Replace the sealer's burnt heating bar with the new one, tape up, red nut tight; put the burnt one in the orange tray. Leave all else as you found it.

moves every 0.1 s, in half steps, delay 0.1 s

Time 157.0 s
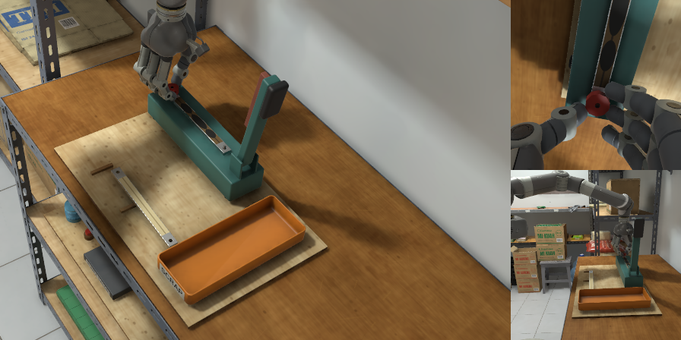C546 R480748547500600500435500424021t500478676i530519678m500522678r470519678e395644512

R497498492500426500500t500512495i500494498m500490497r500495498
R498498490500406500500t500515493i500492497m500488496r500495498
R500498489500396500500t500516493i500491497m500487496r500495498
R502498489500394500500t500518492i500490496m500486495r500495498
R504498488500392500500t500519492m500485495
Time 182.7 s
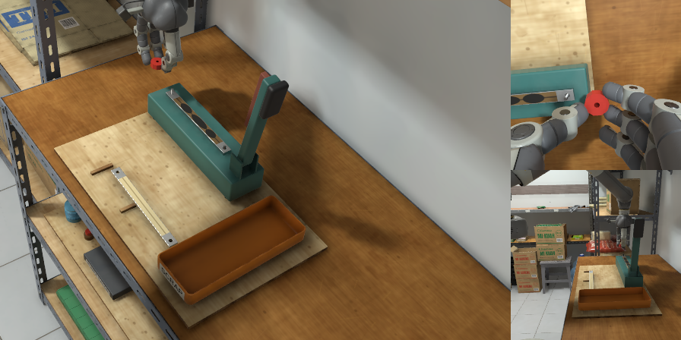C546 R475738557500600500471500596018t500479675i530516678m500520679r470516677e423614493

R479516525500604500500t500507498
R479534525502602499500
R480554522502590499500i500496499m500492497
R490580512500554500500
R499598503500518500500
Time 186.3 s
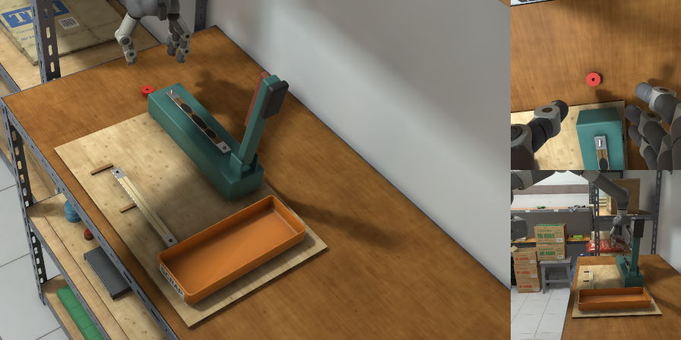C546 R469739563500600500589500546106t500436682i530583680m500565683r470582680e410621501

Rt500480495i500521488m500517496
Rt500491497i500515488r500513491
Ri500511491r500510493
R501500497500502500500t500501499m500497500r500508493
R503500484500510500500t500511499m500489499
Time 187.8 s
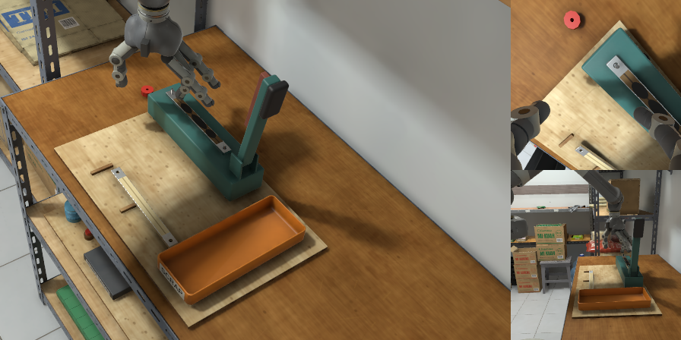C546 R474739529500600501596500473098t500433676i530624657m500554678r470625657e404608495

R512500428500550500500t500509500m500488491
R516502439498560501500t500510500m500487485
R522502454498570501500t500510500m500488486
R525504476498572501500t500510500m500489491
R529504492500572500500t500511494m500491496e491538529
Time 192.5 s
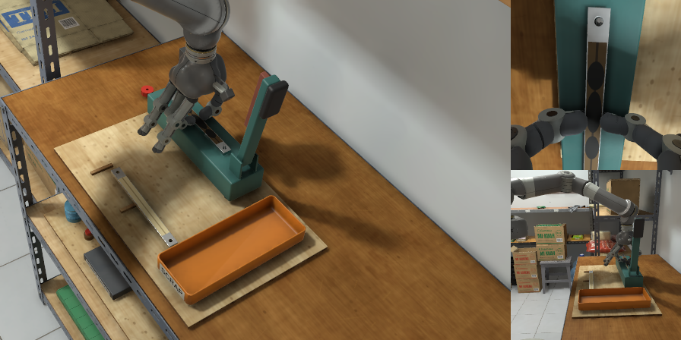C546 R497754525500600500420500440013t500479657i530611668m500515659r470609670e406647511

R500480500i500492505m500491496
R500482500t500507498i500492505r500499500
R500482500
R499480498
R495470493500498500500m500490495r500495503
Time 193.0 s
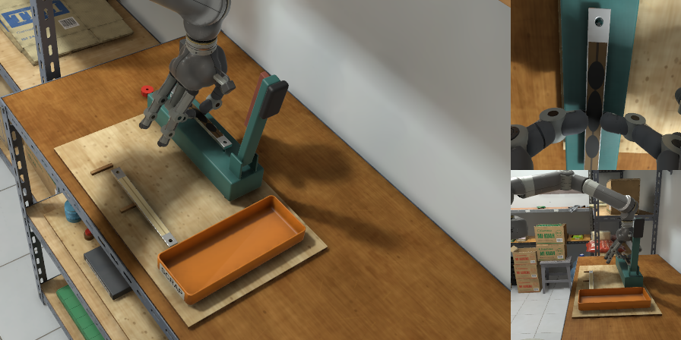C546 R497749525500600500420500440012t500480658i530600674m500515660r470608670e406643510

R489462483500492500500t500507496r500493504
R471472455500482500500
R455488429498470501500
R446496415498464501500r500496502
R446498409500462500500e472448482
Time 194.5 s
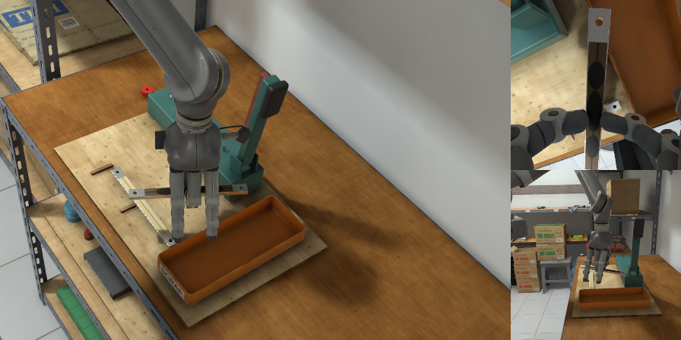C546 R500746461499600500528500404012t500480658i530599675m500515660r470597676e433612486

R567522433500450500500e580518458
R567536450500458500500
R552540479499476498500
R533536503499492498500
R512520510499498498500
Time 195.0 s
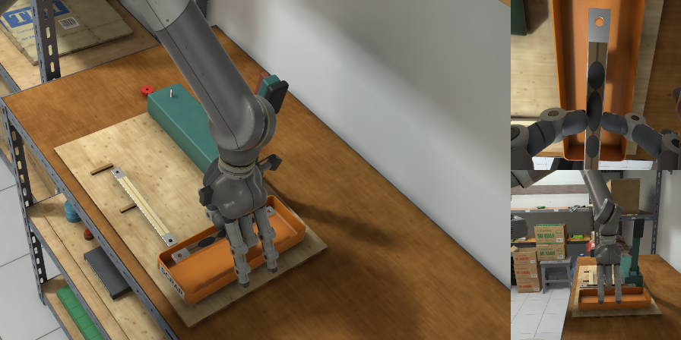C546 R517755448499600500561501420012t500480658i530599675m500515660r470597676e451620479

hold
R501498502
hold
R501502502
R501520502
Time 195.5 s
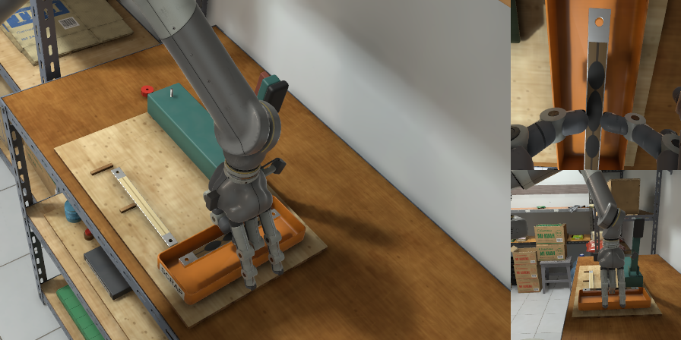C546 R518756449500600500561500421012t500480658i530599675m500515660r470597676e451621479

R501538502500498500500
R501536502
R500524500
R499512498
hold
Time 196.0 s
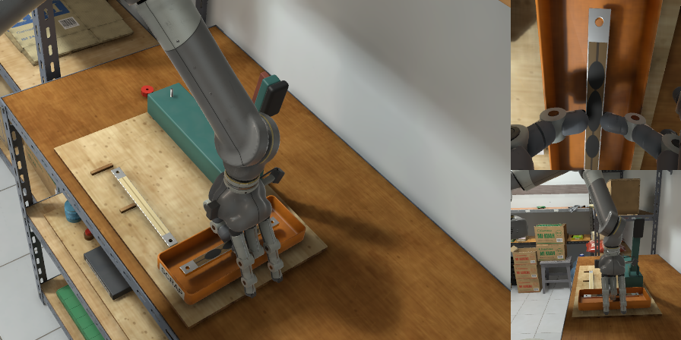C546 R518764450500600500562500421012t500480658i530599675m500515660r470597676e454626479

hold
hold
R498500501500502500500t500505497m500492496
R500500500500504500500t500502499m500497499
R500498500500504500500t500499500m500501500
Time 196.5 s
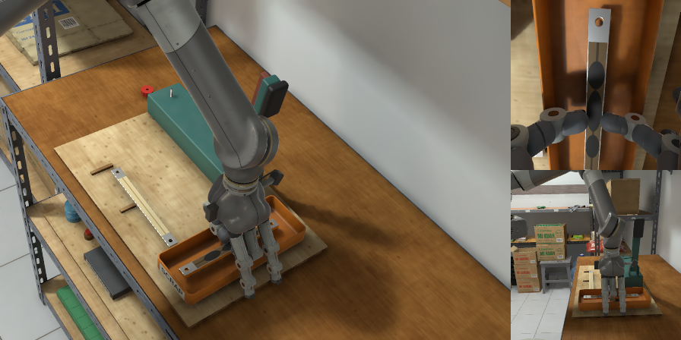C546 R518764449500600500560500420012t500480658i530599675m500515660r470597676e454626479

R500498500500504500500t500498500m500502500
R500496500500504500500t500496500m500504500
R500490500500504500500t500497500i500509494m500505500r500510494
R498468501500504500500t500499500i500515491r500516490
R487448498500506500500i500520487r500520487
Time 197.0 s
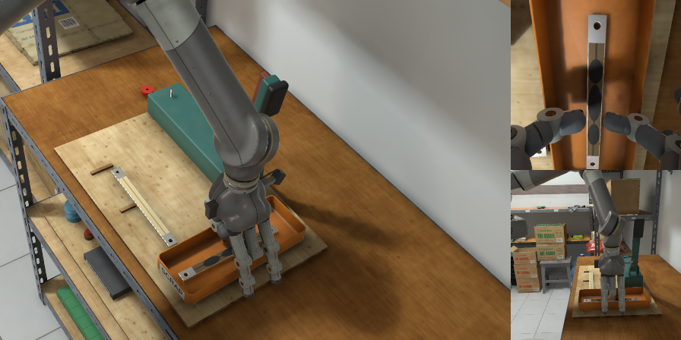C546 R518761450500600500557500418020t500477658i530606671m500520660r470604671e453624480

R449452495500520500500i500515489r500517488
R410468499500540500500r500512491
R391480510499560503500i500505496r500508494
R392490524499574503500e414488550
R412498545499584504500i500505496e415510559
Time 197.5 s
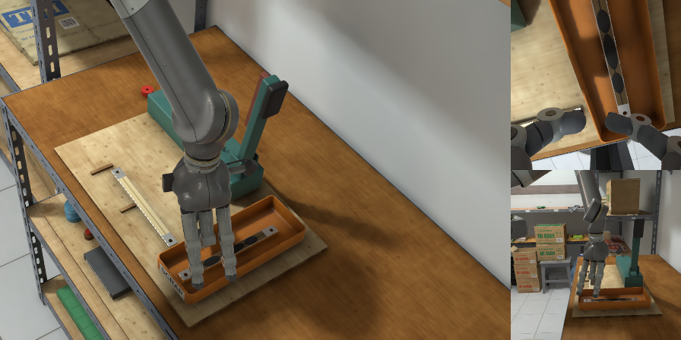C546 R495752452500600500516500401020t500477658i530620661m500520660r470624657e434614487

R429502558500590506500i500505496
R442504564500592506500
R447504566502592506500
R452508562503584503500i500502498
R464518547501566504500
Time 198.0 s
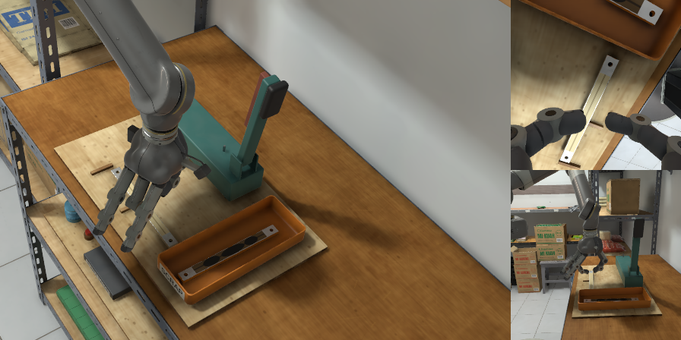C546 R479753469497600503435500424020t500477658i530623659m500520660r470624657e413621500

R477522532501544504500
R490514514503520501500i500503497
R497504503
hold
hold
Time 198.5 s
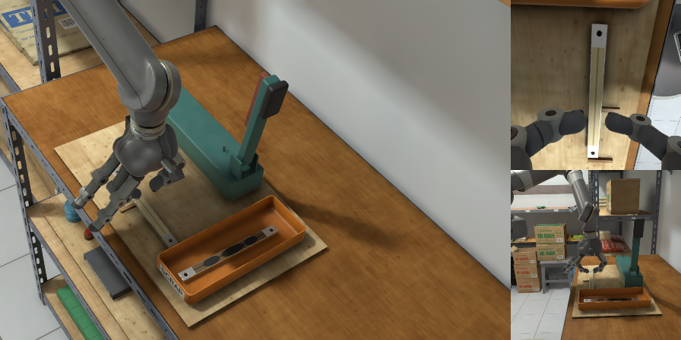C546 R475756473497600505421500439020t500477658i530622659m500520660r470624657e409624503

R497520503t500495500m500506500
R493540505t500494500
R494548502
R496546501
R498534501
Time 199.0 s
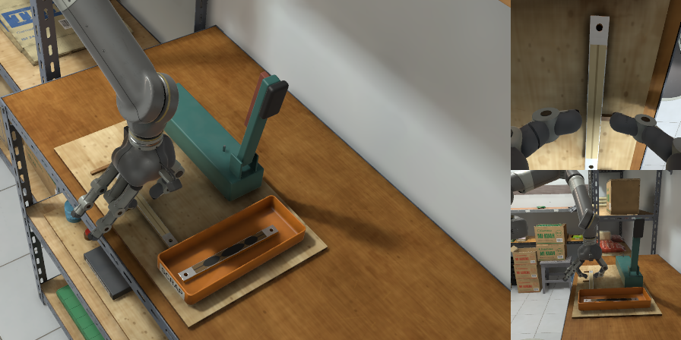C546 R474766474496600505421500439031t500472658i530622659m500526661r470624657e412631505

R500520500
R500508500
hold
hold
Rt500507500i500502498m500494500
R500500500
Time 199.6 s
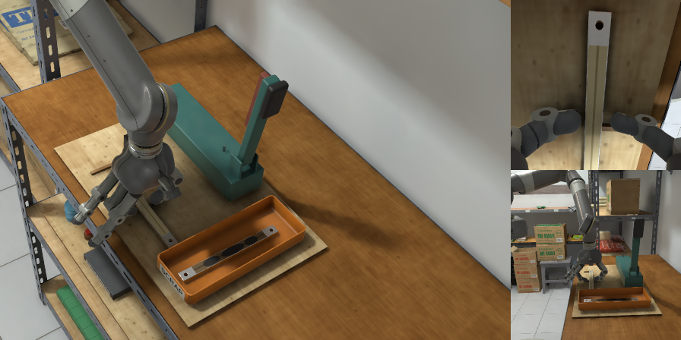C546 R474769474497600505421500439030t500472658i530622659m500525661r470624657e412633506

hold
Ri500503497m500494500
Rt500502500m500494500
Rt500502499m500494499
Rt500498499m500494499
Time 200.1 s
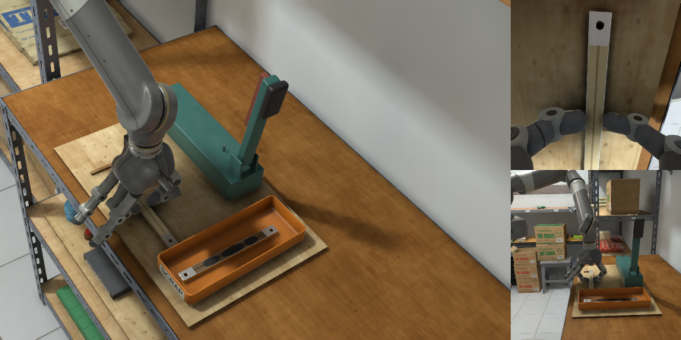C546 R474769474497600505421500439015t500478658i530621660m500517661r470624657e412633506

Rt500500499m500498499
Rt500502498i500502498m500495497r500498502
Ri500499501m500497498r500496504
R500496500t500504499i500498501m500496499r500495505
R500490500i500498501r500495504
R500484500t500504499i500498501m500496498r500496503
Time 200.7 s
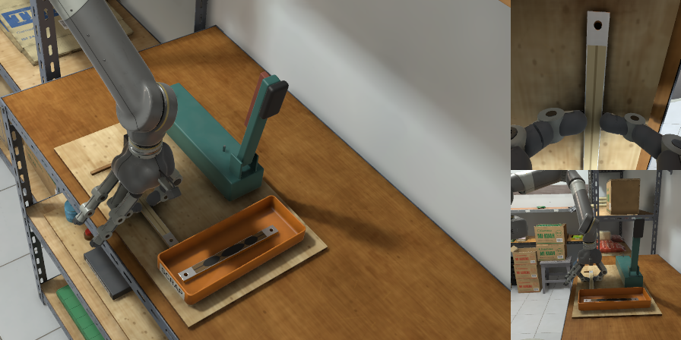C546 R474768474497600505421500439013t500478657i530618663m500514660r470621661e412632506

R500482500t500505498i500493505m500494497r500496503
R500480500i500492506m500492496r500498501
R500480500t500506498i500492505r500499500
R500474500t500506497i500492505m500491495r500499500
R500460500497500499500t500507497i500492505m500490495r500501499e477478496
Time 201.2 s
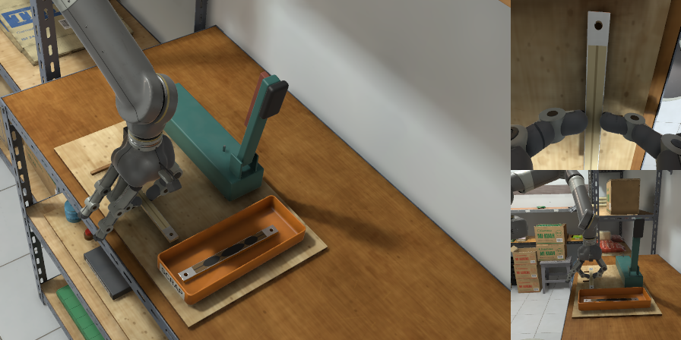C546 R474763474497600505421500439012t500479658i530609669m500514660r470608670e410628504

R504446516i500492505m500489495r500502499e463474497
R511434541495500498500i500492504r500503498e451470494
R518440568
R524460589497502499500i500495502m500489494r500502499
R530474600497502499500i500496502
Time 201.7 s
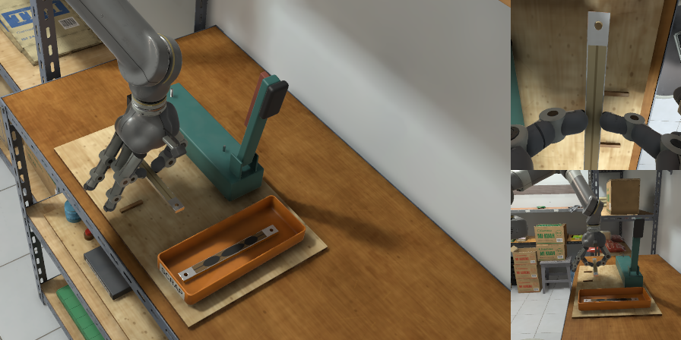C546 R477748485499600502421500439012t500479658i530598675m500514661r470606671e399622504

R535480602497500499500
R545488594499500498500
R558496583499500498500
R560504565
R551506545
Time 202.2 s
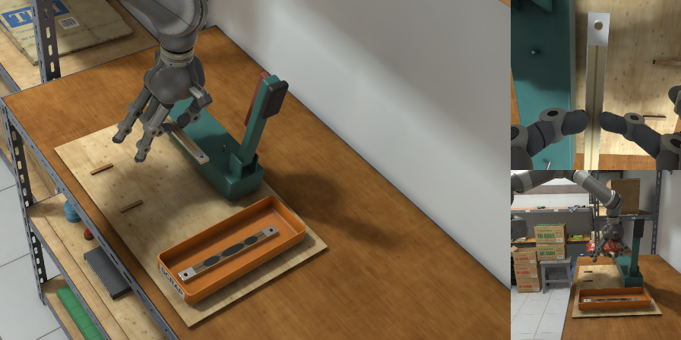C546 R490744510500600499420499440012t500479659i530595676m500514661r470608670e403631507

R532504524
R512502509
R503500501
hold
R500498500502500499500
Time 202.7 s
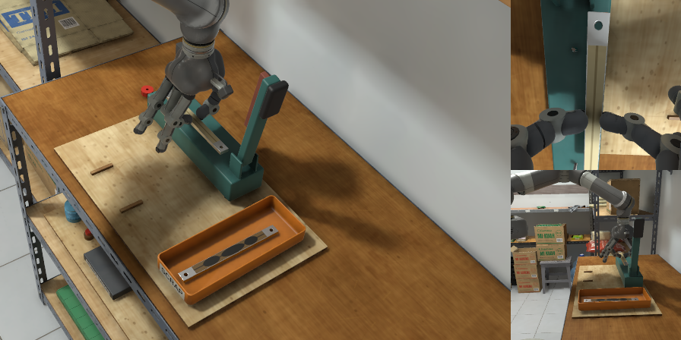C546 R495745515500600499420499440012t500479659i530595676m500514661r470608670e407634507

R502500512
R508502533
R509508542
R507512536
R504512522
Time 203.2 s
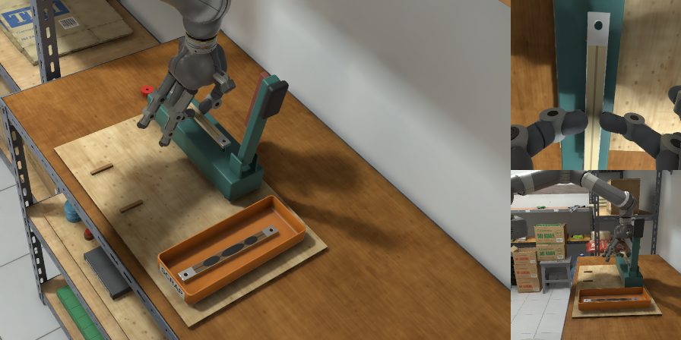C546 R497746522500600500420500440012t500479659i530595676m500514661r470608670e408637508

R503510508
R501508502
R500506500
R500504500
R500502500
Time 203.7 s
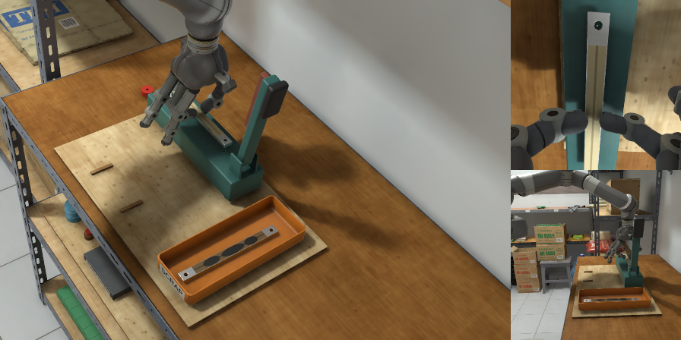C546 R497749524500600500420500440012t500479659i530595676m500514661r470608670e409639509

hold
hold
R500502500
R500504500
R500506500
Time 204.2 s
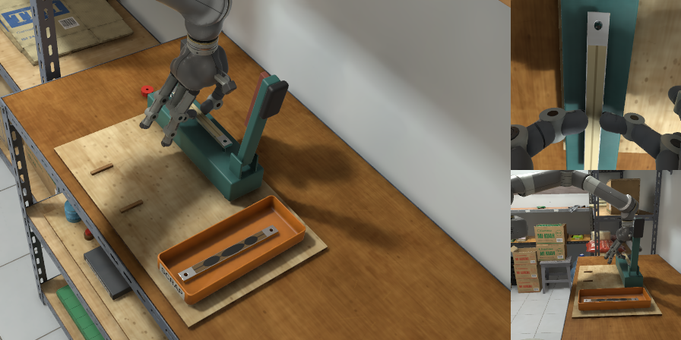C546 R497750524500600500420500440012t500479659i530595676m500514661r470608670e409640509

R500508500
R500510500
R501512497
R501512497
R500512500
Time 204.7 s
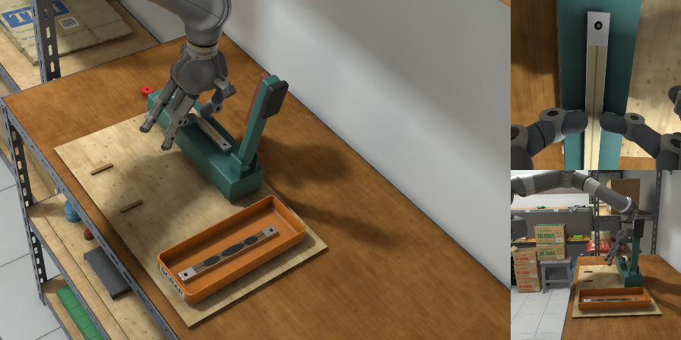C546 R497753524500600500420500440012t500479659i530595676m500514661r470608670e409641509

R500510500
R500508500
hold
hold
R498504501500498500500t500504498m500494497
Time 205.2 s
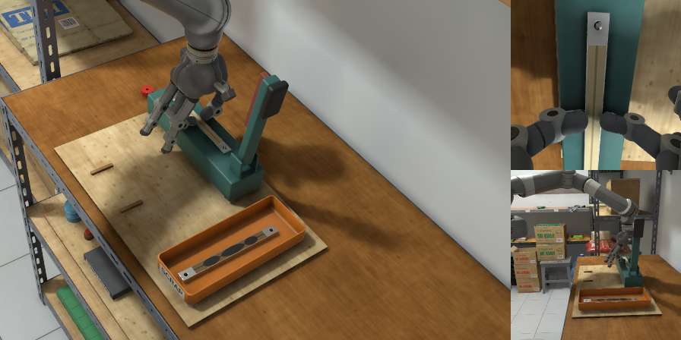C546 R498754524500600500420500440012t500479658i530595676m500514661r470608670e410642509

R498504501500496500500t500501500m500499500
R498504501500494500500t500498500m500501500
R498502501t500497500m500503500
R500500500498496501500t500495500m500505500
R500494500500494500500t500492500i500509496m500510500r500505497
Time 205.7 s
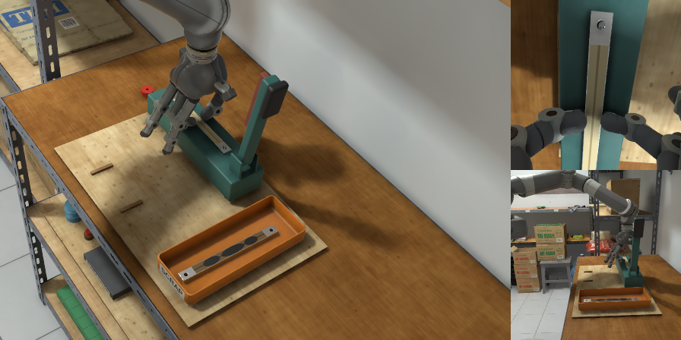C546 R497754524500600500423500436017t500476659i530595676m500517661r470608670e410642509

R498472501500496500500t500496500i500517491r500509493e491488499
R492450501500496500500i500520488r500511491
R461446504500482500500i500519487r500509493
R430454506500468500500t500501500i500513490r500507494
R416468509498464501500i500509493r500506495
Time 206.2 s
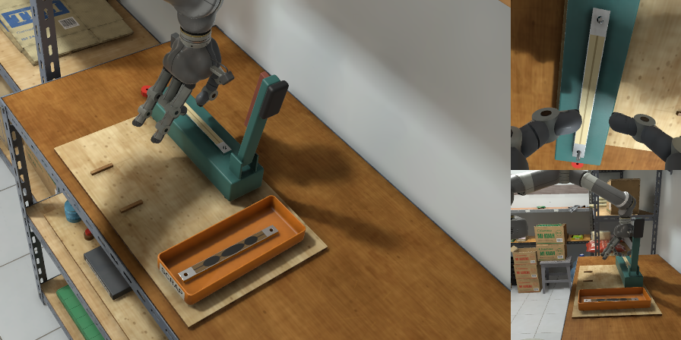C546 R489743525500600501433501426029t500472658i530620662m500525661r470618663e401632507

R422480507498466501500i500505496r500506494
R457492505500480500500r500506495
R487498500i500501499
R500500500499500503500i500501499
hold
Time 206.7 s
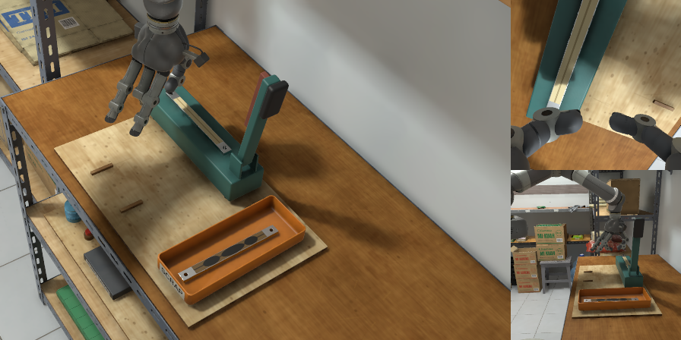C546 R479740526500600500446500416029t500473658i530623659m500525661r470625657e393626506

hold
hold
Rt500493507i500497502m500507506r500495504
Rt500475517i500488509m500527517r500485511
Rt500453520i500480514m500550519r500474517
Rt500447512i500476513m500556510r500472516
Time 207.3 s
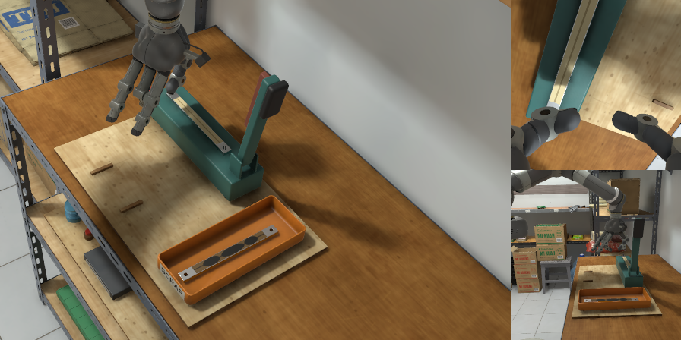C546 R479740526500600500446500416058t500460670i530612667m500541673r470615664e393626506

Rt500459503
Rt500475497i500491503m500519497r500489505
Rt500488497i500497501
hold
R501500502500496500500t500502499i500495500m500496500r500495501
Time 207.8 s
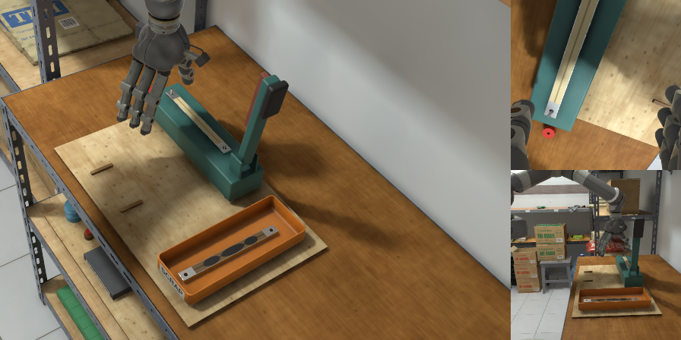C546 R479740526500600500446500416152t500409677i530592678m500590678r470591678e393626506

R498500511500480500500t500511500i500487500m500488500r500487501
R494500524500460500500r500488500
R490500531500448500500t500510499i500490499m500490499r500490499
R491500533500442500500t500507499i500490499m500490499r500490499
R491500533500440500500t500506500i500489500m500489500r500489500
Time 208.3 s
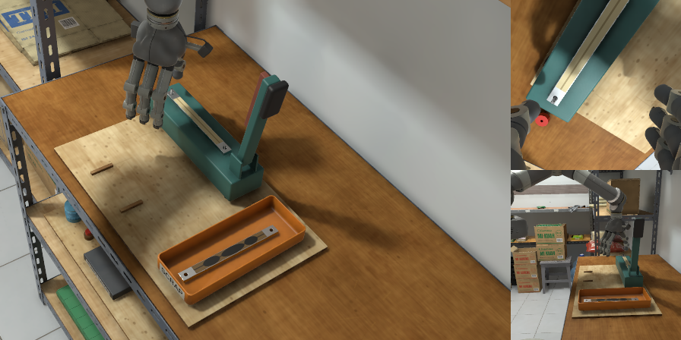C546 R477740532500600500476500403132t500421676i530576678m500576678r470576678e396623504

R490500536500440500500t500506500i500488500m500488500r500488500
R490498536500442500500t500507499i500488500m500488500r500488500
R490498536502442499500t500508499i500488500m500488500r500488500
R489500534502440499500t500508499i500488500m500488500r500488500
R489500534500440500500t500509500i500488500m500488500r500488500
